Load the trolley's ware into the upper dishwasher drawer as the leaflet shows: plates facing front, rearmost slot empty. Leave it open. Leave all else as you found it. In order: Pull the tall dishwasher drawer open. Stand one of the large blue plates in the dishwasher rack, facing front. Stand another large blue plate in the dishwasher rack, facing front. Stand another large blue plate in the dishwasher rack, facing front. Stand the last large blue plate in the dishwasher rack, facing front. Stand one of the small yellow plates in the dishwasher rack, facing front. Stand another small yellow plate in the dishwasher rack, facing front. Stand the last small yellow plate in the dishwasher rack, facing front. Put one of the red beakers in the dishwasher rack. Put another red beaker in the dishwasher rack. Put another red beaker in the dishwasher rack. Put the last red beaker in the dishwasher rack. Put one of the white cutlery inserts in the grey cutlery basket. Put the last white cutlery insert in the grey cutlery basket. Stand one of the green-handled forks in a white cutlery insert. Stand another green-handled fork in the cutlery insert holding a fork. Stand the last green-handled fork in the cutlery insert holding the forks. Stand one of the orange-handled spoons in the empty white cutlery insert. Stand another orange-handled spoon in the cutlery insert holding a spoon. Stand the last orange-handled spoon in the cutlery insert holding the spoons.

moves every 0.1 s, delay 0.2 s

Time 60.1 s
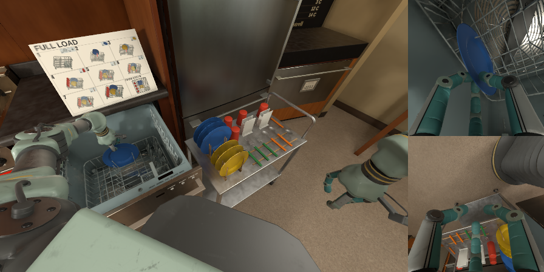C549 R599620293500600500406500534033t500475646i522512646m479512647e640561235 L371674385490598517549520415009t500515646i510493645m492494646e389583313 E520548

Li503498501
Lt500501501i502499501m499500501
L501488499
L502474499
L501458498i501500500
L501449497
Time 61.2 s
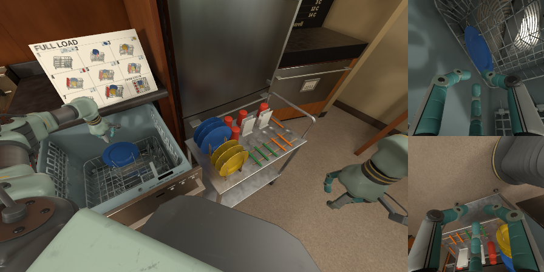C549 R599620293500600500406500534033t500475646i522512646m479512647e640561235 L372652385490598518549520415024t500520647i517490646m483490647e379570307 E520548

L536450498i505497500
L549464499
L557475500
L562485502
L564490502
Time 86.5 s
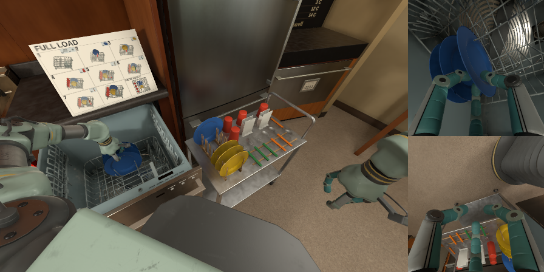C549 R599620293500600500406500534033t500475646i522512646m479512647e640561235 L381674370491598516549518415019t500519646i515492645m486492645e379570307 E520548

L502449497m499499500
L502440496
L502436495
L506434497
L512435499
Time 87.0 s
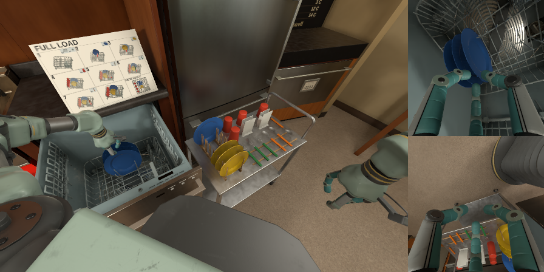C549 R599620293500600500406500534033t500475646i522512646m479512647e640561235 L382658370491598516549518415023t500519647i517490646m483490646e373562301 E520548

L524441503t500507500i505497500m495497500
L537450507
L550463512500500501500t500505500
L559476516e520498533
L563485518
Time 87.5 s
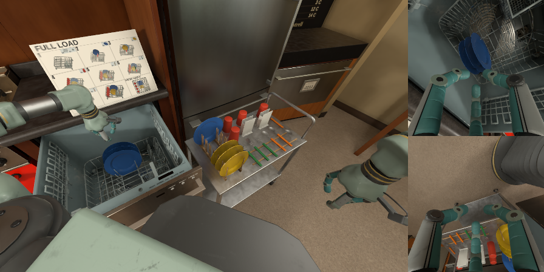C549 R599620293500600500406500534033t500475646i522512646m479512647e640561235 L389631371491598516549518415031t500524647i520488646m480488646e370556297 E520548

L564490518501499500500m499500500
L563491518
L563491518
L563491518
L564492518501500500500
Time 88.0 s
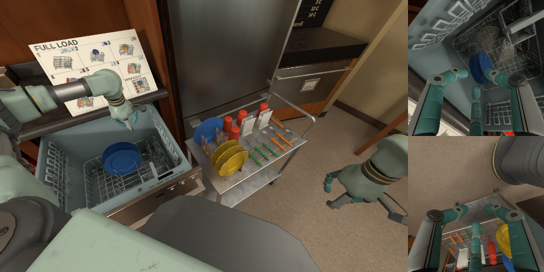C549 R599620293500600500406500534033t500475646i522512646m479512647e640561235 L416623378490598517550519415035t500526647i522487646m478487646e380555312 E520548

L564493517
L564494517
L564495517
L564496517
L564498516
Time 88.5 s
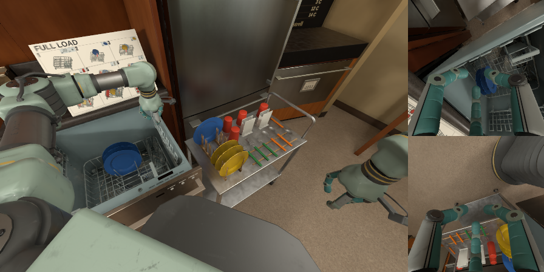C549 R599620293500600500406500534033t500475646i522512646m479512647e640561235 L444621387490598517550520416035t500526647i522487646m477487646e399555328 E520548

L564499515
L564501515
L564502514501500500500
L564502514
L564502514
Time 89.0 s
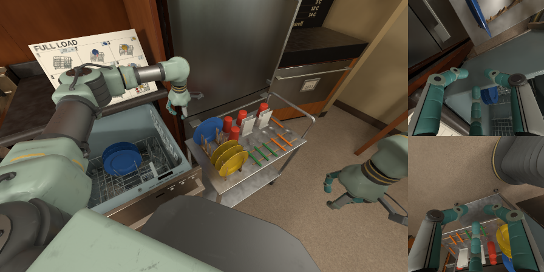C549 R599620293500600500406500534033t500475646i522512646m479512647e640561235 L473620395490598517550520416035t500526647i522487646m477487646e425555339 E520548

L558501513
L548501511
L531500507
L516500503
hold
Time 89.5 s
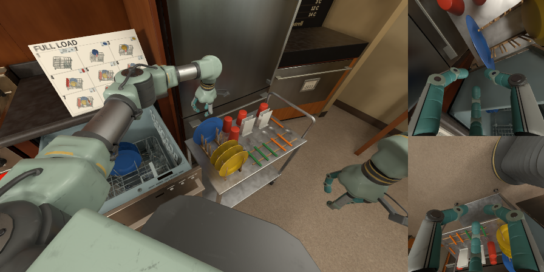C549 R599620293500600500406500534033t500475646i522512646m479512647e639561235 L500622401490598518550520416036t500526647i522487646m477487646e454557342 E520548

hold
hold
hold
hold
L499511498
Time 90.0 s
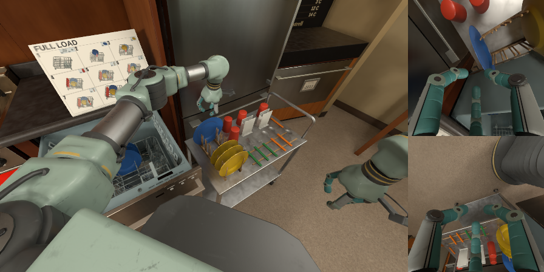C549 R599620293500600500406500534033t500475646i522512646m479512647e639561235 L505622402490598518550521416036t500526647i522487646m477487646e460558342 E520548

L498523498t500496500i497502500m503502500
L498532498t500495500i496502500m504502500
L498530499t500495500m504502500
L499526499t500496500i496502500m504502500
L499520498t500497499i496502499m504502499
L500512497t500497500i498501500m502501500
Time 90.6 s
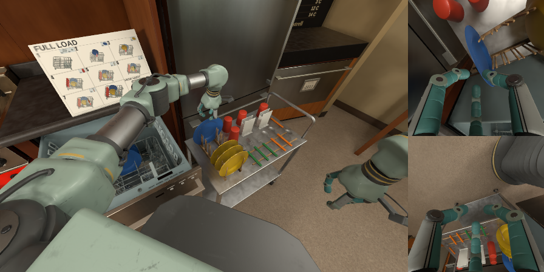C549 R599620293500600500406500534033t500475646i522512646m479512647e639561235 L504632402490598518550521416028t500521647i519489646m481489646e461563341 E520548

L500505495t500495500i496502500m504502500
hold
Li496502500m504502500
Lt500497499i496503498m504503498
Lt500492496i491506495m509505495
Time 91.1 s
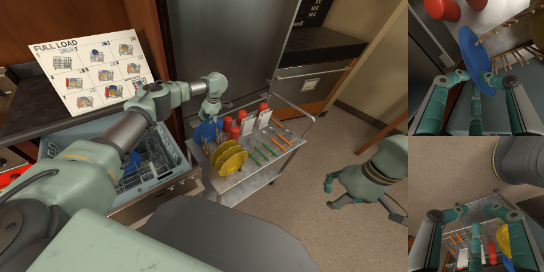C549 R599620293500600500406500534033t500475646i522512646m479512647e639561235 L505638401490598518550521416017t500515646i514492646m485491646e462567341 E520548

Lt500496500i497502500m503502500
Lt500502501i502499502m498499502
Lt500499499i499501500m500501500
L499499498t500493496i492505495m508505495
Lt500487494i485509491m515509491
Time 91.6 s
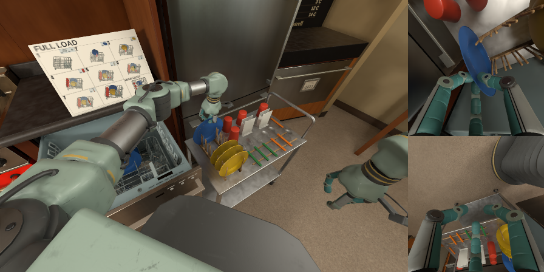C549 R599620293500600500406500534033t500475646i522512646m479512647e639561235 L505638402490598518550521416007t500512646i510494646m490494645e462567341 E520548

L499497499i488508493m512508493
L499488499i491507494m509507494e505492501
L499477499
L499463499
L498454498t500489494i491508493
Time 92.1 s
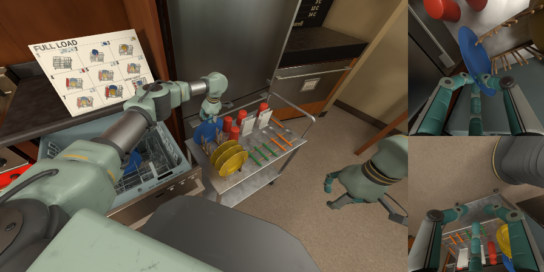C549 R599620293500600500406500534033t500475646i522512646m479512647e639561235 L505637401490598518550521416001t500510645i506495644m494495644e462566341 E520548

L498445498
L498440498
L499445498
L498457498
L498475498i492508494m508508494
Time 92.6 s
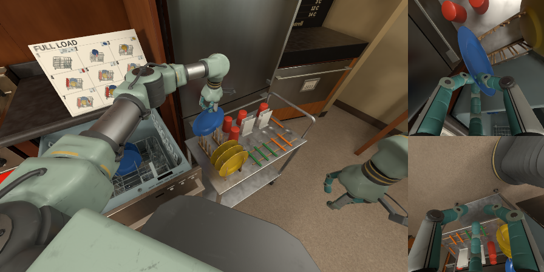C549 R599620293500600500406500534033t500475646i522512646m479512647e639561235 L505617401490598518550521416001t500510645i506495644m494495644e459554342 E520548

L499488499
hold
L499498499
hold
L497496497
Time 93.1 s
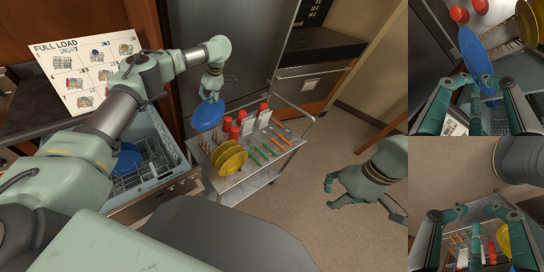C549 R599620293500600500406500534033t500475646i522512646m479512647e639561235 L505606401490598518550521416001t500510645i506495644m493495644e459548342 E520548

L489486493
L478473487i493509494m507509494
L467461482
L461456478499500499500
L455457476
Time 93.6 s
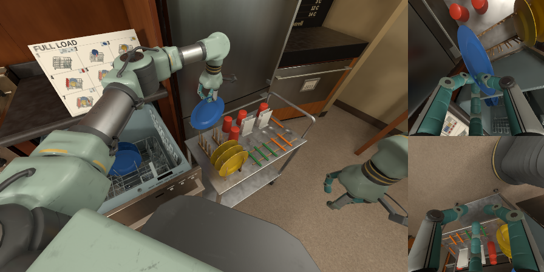C549 R599620292500600500406500534033t500475646i522512646m479512647e639561234 L502603400490598518550521416001t500510645i506496644m493496644e454546342 E520548

L451461476499500500500
L446470476500500501500
L443477477501500501500t500488493
L440486477501500501500
L438492478501500501500
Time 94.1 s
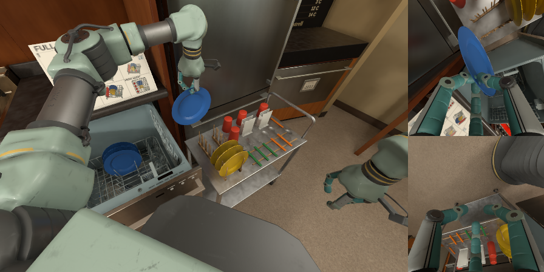C549 R599620293500600500406500534033t500475646i522512646m479512647e639561235 L483586390490598518550521416001t500510645i506496644m493496644e430535339 E520548

L437496479501500502500
L437498479502500502500
L438500480i494509495m506509495
L439504479502500501500
L439509480
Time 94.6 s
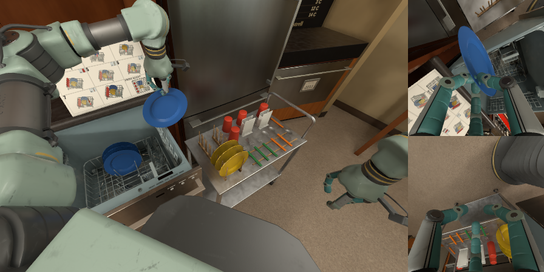C549 R599620293500600500406500534033t500475646i522512646m479512647e640561235 L456582381489597521549524416001t500510645i506496644m493496644e404534329 E520548

L440513481501500501500
L441519482
L443523483
L444527483500500501500
L445529484
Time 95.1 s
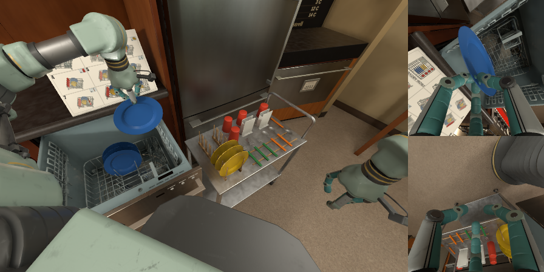C549 R599620293500600500406500534033t500475646i522512646m479512647e640561235 L428587373488596523549526417001t500511645i506496644m493496644e383541313 E520548

L446531484
L448533484
L451536485
L456541487
L464544489t500487493i495509495m505508496
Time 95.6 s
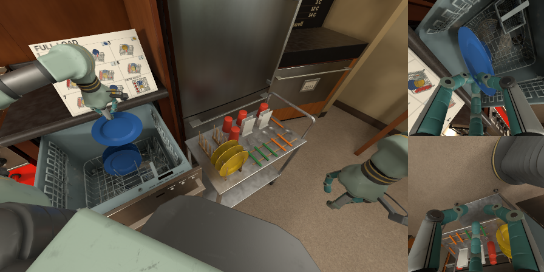C549 R599620293500600500406500534033t500475646i522512646m479512647e640561235 L404601366487596523549526417001t500511645i506496644m493496644e369550296 E520548

L473546492
L482548494
L490550496
L495551497
L499551498
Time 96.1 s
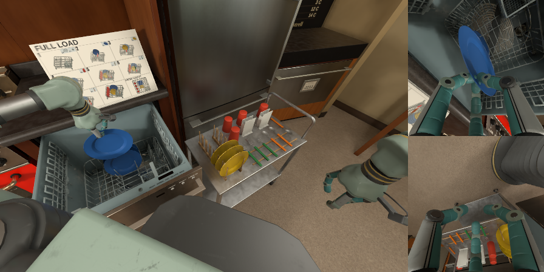C549 R599620293500600500406500534033t500475646i522512646m479512647e640561235 L388622362487596523549526417001t500511645i506496644m493496644e365554286 E520548

L501551498
L501552498
L501552499500500499500
L499551501498500499500t500487492i496510495e516512529
L498549503497500498500e519513531
